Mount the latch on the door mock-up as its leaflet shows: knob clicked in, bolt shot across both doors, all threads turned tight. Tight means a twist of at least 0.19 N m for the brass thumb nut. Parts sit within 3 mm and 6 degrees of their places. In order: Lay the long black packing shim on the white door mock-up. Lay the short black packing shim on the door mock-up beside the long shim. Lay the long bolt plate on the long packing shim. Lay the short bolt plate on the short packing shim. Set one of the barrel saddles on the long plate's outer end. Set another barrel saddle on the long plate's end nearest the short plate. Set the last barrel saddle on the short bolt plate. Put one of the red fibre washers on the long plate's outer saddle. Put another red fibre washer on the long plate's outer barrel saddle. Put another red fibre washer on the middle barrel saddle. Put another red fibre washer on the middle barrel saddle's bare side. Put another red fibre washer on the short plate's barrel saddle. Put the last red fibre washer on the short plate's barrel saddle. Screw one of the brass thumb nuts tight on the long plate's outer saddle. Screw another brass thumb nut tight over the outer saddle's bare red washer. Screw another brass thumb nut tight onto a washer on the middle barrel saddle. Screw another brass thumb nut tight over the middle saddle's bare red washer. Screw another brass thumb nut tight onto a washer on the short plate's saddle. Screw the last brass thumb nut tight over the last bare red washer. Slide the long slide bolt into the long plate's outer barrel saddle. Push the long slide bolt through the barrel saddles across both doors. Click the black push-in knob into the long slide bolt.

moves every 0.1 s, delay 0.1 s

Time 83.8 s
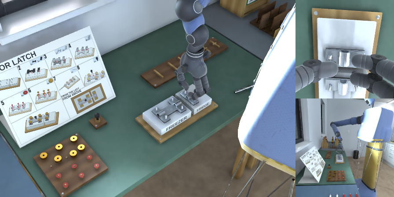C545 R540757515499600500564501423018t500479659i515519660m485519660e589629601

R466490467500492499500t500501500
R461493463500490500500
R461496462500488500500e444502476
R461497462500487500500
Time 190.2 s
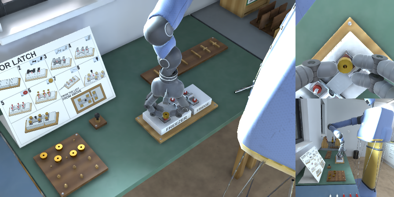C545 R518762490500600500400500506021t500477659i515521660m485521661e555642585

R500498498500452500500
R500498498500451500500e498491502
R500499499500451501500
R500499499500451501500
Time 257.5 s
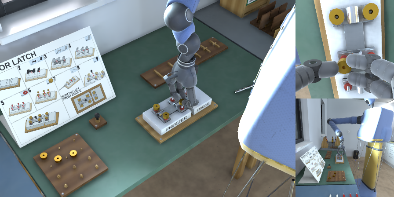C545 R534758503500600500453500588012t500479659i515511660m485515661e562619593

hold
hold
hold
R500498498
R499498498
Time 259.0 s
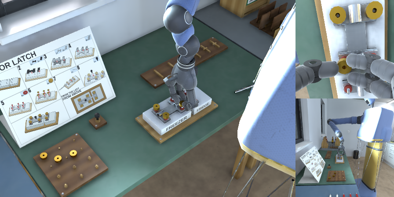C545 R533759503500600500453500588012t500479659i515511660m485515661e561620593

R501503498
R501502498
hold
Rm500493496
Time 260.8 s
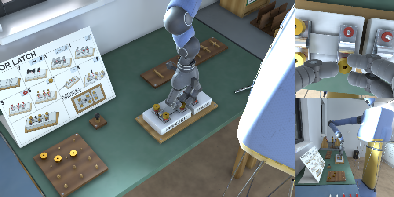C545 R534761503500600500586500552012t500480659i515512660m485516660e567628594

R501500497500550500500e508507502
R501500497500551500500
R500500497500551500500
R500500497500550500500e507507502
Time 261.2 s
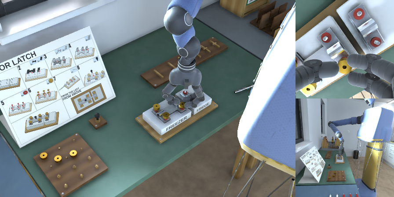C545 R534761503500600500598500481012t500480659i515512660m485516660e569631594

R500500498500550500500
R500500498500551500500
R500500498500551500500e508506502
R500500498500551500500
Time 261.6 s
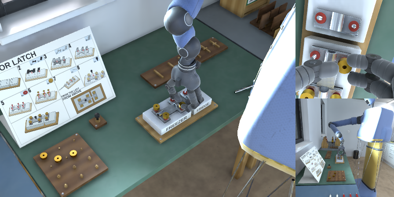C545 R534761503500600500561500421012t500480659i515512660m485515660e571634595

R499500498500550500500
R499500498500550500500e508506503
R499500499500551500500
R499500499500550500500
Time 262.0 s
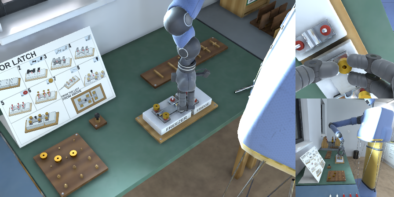C545 R534761502500600500492500400012t500480659i515512660m485516660e572636594

R499500499500550500500e509505503
R500500499500550500500
R500500499500551500500
R500500500500551500500e509505502
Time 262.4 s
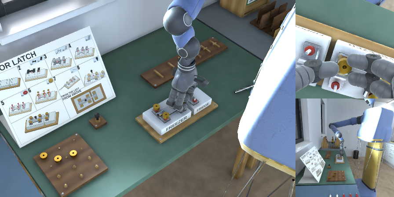C545 R534761502500600500428500431012t500480659i515512660m485516660e574639595

R500500500500551501500
R500500500500551500500
R500500500500551500500e508504502
R500500500500546500500t500504498m500494497
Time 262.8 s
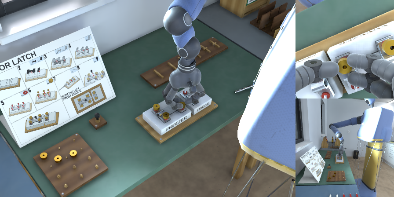C545 R534761502500600500400500497012t500480659i515512660m485516660e576641595

R501500500501528500500t500501499i500499500m500498499
R501500500500510500500t500499500i500501500m500501500
R501500500500502500500t500497500i500503500m500503500
Rt500496500i500504500m500504500
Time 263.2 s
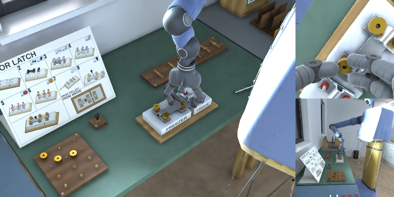C545 R534761502500600500405500531012t500479658i515513660m485516660e577642595

Rt500496500i500505500m500505500
Rt500499500i500504500
hold
R500498498500495500500i500504500
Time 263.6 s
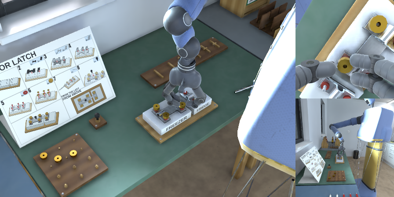C545 R534761503500600500405500531021t500476659i515518660m485521660e577642595

R500498498500478500500t500501500
R500499498501461500500e499495502
R500499499501453500500t500501500
R500499499500452500500
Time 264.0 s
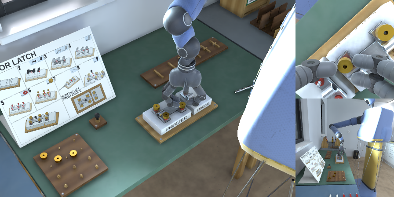C545 R534761502500600500400500493022t500477659i515521660m485521660e575641594

R500499499500452500500e501493503
R500498499500452500500
R500498499500452500500
R500499498500452500500e500494502
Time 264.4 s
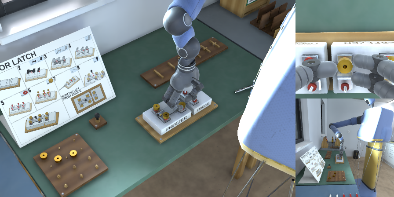C545 R534761503500600500429500430021t500477659i515521660m485521660e574639595

R501499498500452501500
R500499498501451501500
R500499499501451500500e498494501
R500499499500451500500
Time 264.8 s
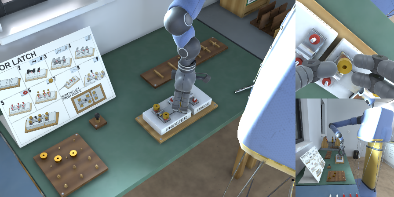C545 R534761502499600500492500400021t500477659i515521660m485521660e572636595

R500499499500452500500e500492502
R501499499501452500500
R500498498501452500500
R501498498500452500500e500493501
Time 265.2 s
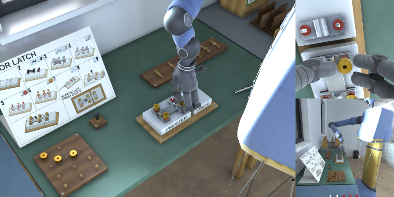C545 R534761503500600500559500419021t500477659i515521660m485521660e570634594

R501499499500452500500
R500499499500452500500
R500499499500452500500e499493501
R500499499500452500500
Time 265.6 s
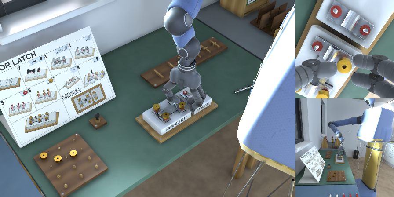C545 R534761502500600500597500476021t500477659i515521660m485521660e569631594

R500499499501451500500
R500498498500452500500e498493500
R501498498500452500500
R501499499500452500500
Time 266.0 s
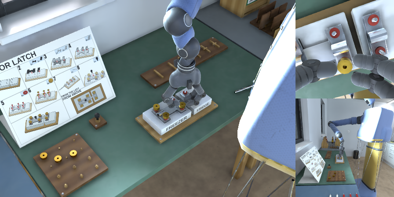C545 R534761502500600500589500545021t500477659i515521660m485521660e566628594

R501499499500451500500e499492501
R500499499500452501500
R500499498500452501500
R500499499500452500500t500501499i500499499m500499499e499494500
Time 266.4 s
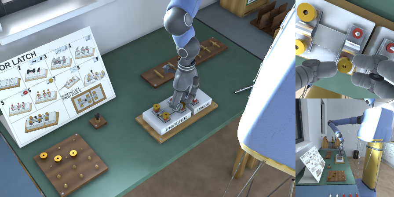C545 R534761503500600500538500592021t500477659i515521660m485521660e565626593

R500498499501452500500t500503499i500497499m500497499
R500499499501451500500t500501500i500499500m500499500
R501499498500451500500t500503499i500498499m500498499e497492499
R500498498500454500500t500503499i500498499m500498499
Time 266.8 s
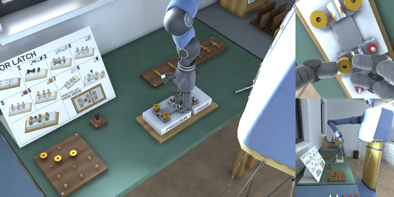C545 R534761503500600500469500595018t500479658i515519660m485520660e562622592

R500498499500469500500t500504498i500496498m500496498
Rt500504498m500497499
R501498499500498500500i500497499m500497499
R500498499500502500500t500504499i500498500m500498500
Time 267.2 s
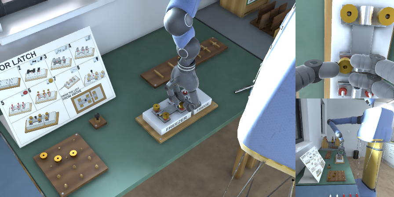C545 R534761502500600500437500577013t500481657i515516658m485516658e561621592

R500499499500518500500t500504499i500498500m500498500
R500499499500537500500i500498500m500498500e508505503
R501499499500547500500t500501502i500499502m500498502
R500499499500549500500t500502502i500498502m500497502
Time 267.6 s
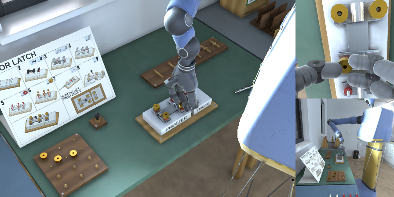C545 R534761503500600500467500594006t500485656i515514658m485514658e562623593

R501499498500548500500t500502502i500497502e508506503
R500499498500548500500t500504501i500496501m500496501
R500500498500549500500i500495500m500495500
R501500499500549500500t500504500i500495500m500495500
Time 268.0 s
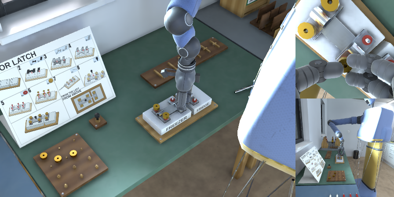C545 R534761502500600500537500593000t500488658i515511660m485511660e565626594

R501500499500549500500t500499500i500499500m500499500e508506502
R500500499500549500500t500501499i500499499m500499499
R500500498500549500500t500503498i500497498m500497498
R500500499500549499500t500505498
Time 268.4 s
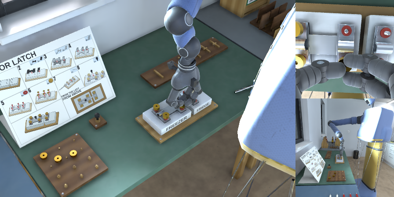C545 R534761502500600500589500546000t500490657i515507659m485508659e567629594

R500499499500548499500e506504502
R500499498500549500500
R501499498500549500500i500498499m500498499
R501499499500548500500e508505502
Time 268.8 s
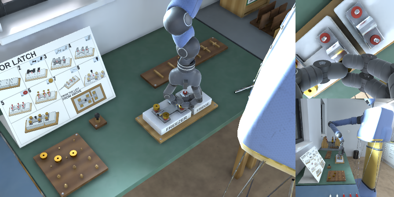C545 R534761502500600500597500477000t500493656i515506658m485506658e570632594

R501499499501548500500t500502499
R500499499500549500500
R500499499500549500500
R500499499500549500500e507504502
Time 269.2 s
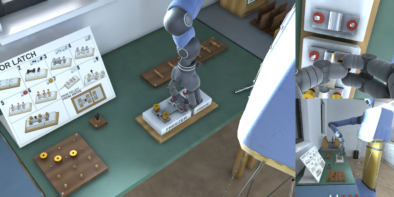C545 R534761503500600500558500419000t500493656i515506658m485506658e572634595

R500499498500548500500
R500499498500549500500
R500499499500549500500t500500501i500499500m500500501
R501499499500549500500t500499501i500501501m500501501e507503502
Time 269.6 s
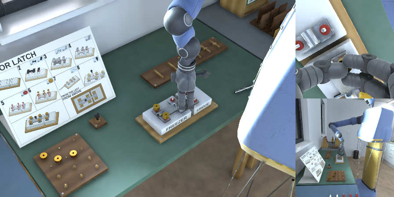C545 R534761502500600500491500400000t500493656i515506658m485506658e573637595

R501499499500548500500
R500499499500548500500i500499500m500499500
R500500498500549500500t500503499i500497499m500497499
R500500498500549500500t500503498e507505502
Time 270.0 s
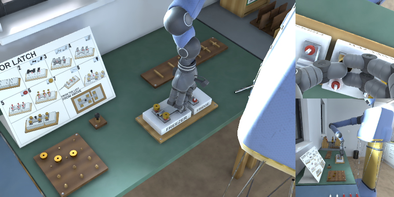C545 R534761503500600500428500430000t500492657i515506659m485507659e575639595

R501500499500549500500
R501499499500549500500t500503499i500497499m500497499
R501499499500548500500e508504502
R500499498500548500500
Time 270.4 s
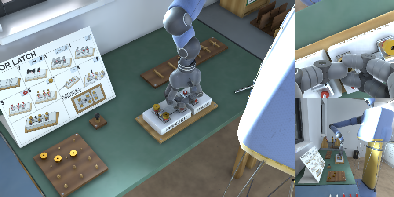C545 R534761502500600500400500494000t500493657i515505659m485505659e576641595

R500499498500535500500t500500499i500500499m500500499
R501500498500516500500t500493501i500508501m500508501
Rt500486503i500514501m500514501
Rt500485503i500515501m500515501
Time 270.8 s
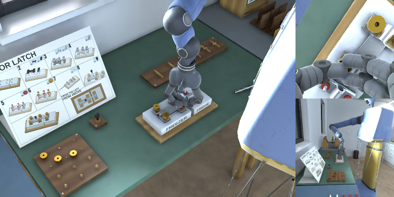C545 R534761502500600500406500534000t500491657i515508659m485508659e577643594

Rt500486503i500514501m500513501
R500500499t500489502i500510501m500510501
Rt500491502i500503501m500503501
R501500499500499500500t500496501i500499500m500499500
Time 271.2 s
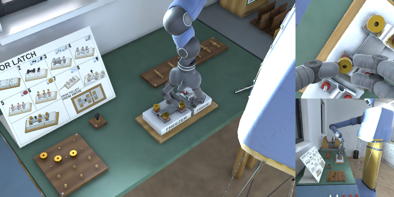C545 R534761502500600500406500534025t500476659i515523660m485523660e577643594

R501499499500486500500t500502500
R500498498500467500500t500504499e500494502
R500498498500454500500i500499500
R500499498500451500500
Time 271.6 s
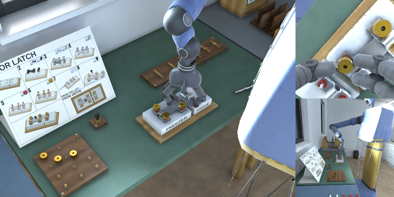C545 R534761502500600500400500504023t500476659i515522660m485521660e576641595

R500499499500451500500e500493502
R500498499500451500500
R500498499501451500500
R501499499501452500500e500495502
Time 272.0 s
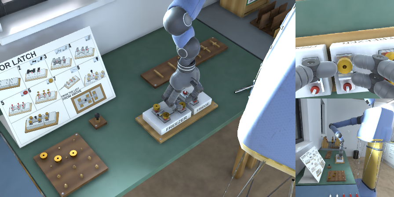C545 R534761502500600500422500437022t500477658i515521660m485521660e574639595

R500499499500452500500
R500499498500451500500e500492503
R500499498500451500500
R500498499500451500500
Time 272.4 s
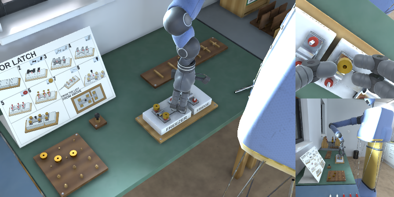C545 R534761502500600500482500402022t500477658i515521660m485521660e572636595

R500499499500451500500e500494501
R501499499500451500500
R500499498500452501500e498492500
R500499498500451501500
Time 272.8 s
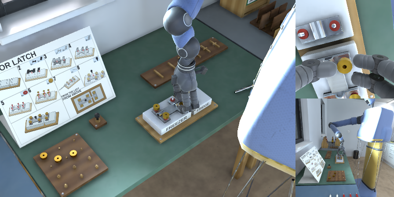C545 R534761502500600500551500414022t500477658i515521660m485521660e571634595

R501499499501451500500
R501499499501451500500
R500498499500451500500e499492501
R500498499500452500500
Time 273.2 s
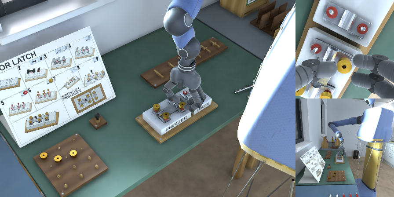C545 R534761502500600500595500469022t500477658i515521660m485521660e569631594

R500499499500452500500
R501499498500452500500e499493501
R500499498500451500500
R500499498500451500500
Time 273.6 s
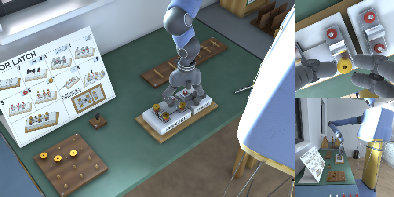C545 R534761502500600500592500538022t500477658i515521660m485521660e566628594

R500499499500451500500
R501498499500451501500e499492500
R501498499500452501500
R500499499501451500500t500499500
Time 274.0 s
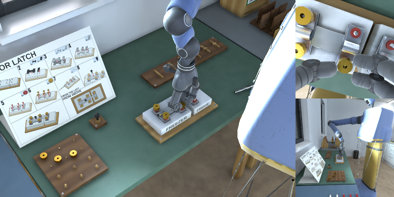C545 R534761502500600500545500590022t500477658i515521660m485521660e565626593

R500499499501451500500t500501499i500498499m500498499e496492499
R500499498500451500500t500502500i500498500m500498500
R500499498500452500500
R501499499500452500500t500501501
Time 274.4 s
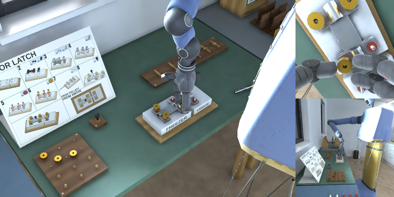C545 R534761502500600500475500597019t500478658i515520660m485520660e562623593

R501498499500462500500t500504500i500495500m500495500e499493500
R500498499500480500500t500504500
Rt500504500i500495500m500495500
Rt500499500i500495500m500495500
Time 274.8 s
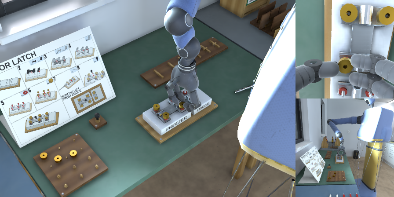C545 R534761502500600500436500577012t500481659i515516660m485516660e561621592

R500500499500511500500i500495500m500501500
R501500499500530500500t500501499i500499499m500499499
R501500498500544500500t500504498i500500499m500498498e508507503
R502499499500548500500t500506497i500499498m500496498
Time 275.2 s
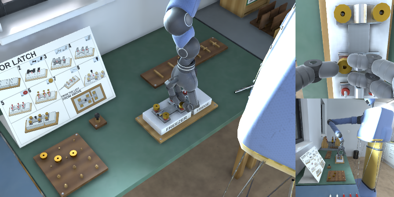C545 R534761502500600500460500591012t500480659i515513660m485516660e562623593

R501499499500549500500t500506497
R501499499500549500500t500506497i500497499m500494498
R501499499500549500500e508506502
R502499499500549500500
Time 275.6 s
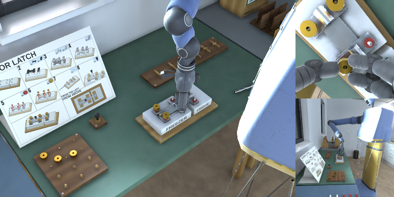C545 R534761502500600500529500596012t500481659i515514660m485516660e565626593

R502499498500549500500
R502499498500548499500e508508502
R502499498500548499500
R501499498500548500500e507506501
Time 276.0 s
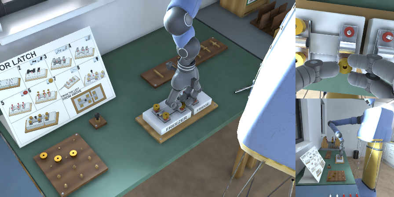C545 R534761503500600500585500553012t500480659i515514660m485516661e567629594

R501499498500549500500
R501499498500549500500
R501499497500549500500e507506502
R501499497500549500500
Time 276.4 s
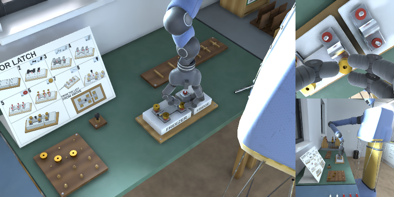C545 R534761503500600500599500485012t500480659i515514660m485516661e569631594

R501499497500549500500
R501499497500548500500e507505502
R500500498500548500500
R500500498500548500500
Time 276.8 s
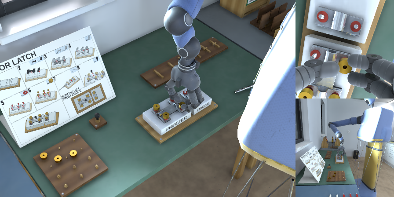C545 R534761503500600500565500424012t500480659i515513660m485516661e571634595

R500499498500549500500e508506502
R500499498500549500500
R500499498500549500500
R500499498500549500500e508506502
